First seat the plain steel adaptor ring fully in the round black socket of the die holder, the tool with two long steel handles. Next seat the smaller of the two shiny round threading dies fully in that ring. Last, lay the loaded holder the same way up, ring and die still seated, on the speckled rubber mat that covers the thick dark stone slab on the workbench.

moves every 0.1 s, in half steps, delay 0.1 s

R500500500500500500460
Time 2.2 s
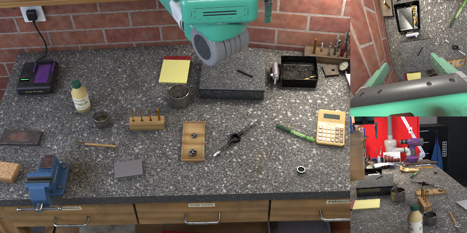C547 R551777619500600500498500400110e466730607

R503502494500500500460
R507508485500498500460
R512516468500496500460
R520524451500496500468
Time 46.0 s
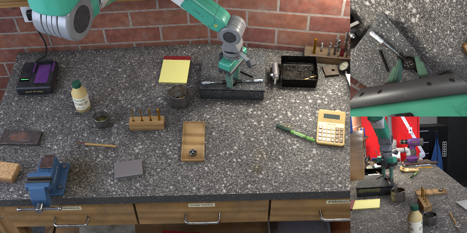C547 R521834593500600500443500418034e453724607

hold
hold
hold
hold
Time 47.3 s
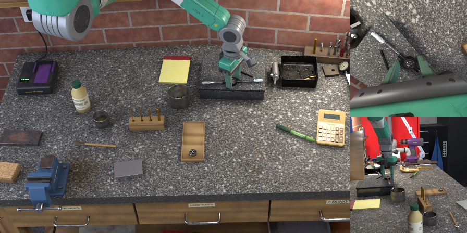C547 R522833593501600500443501418048e453723607

R500450500e498460510
R500442500
R500444500500500502500
R500454500
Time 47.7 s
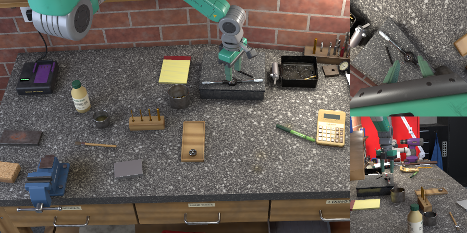C547 R522823593501600500443501418048e452716609

R500468500
R498482500
R500492500
hold
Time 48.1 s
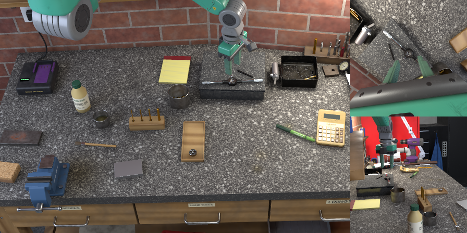C547 R521817593500600500443500418048e450712610

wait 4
R498500500
hold
hold
hold
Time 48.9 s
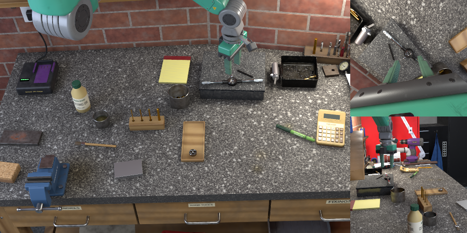C547 R521817593500600500443500418048e450712610

hold
hold
hold
hold
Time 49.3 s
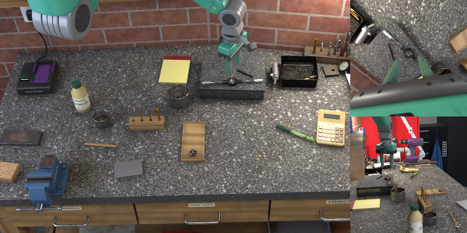C547 R521817593500600500443500418048e450712610

hold
hold
hold
hold
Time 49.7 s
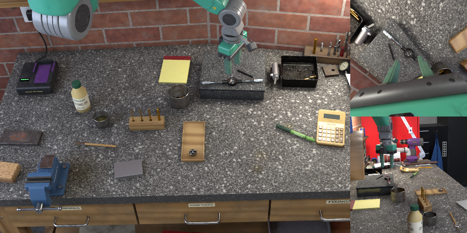C547 R521817593500600500443500418048e450712610

done
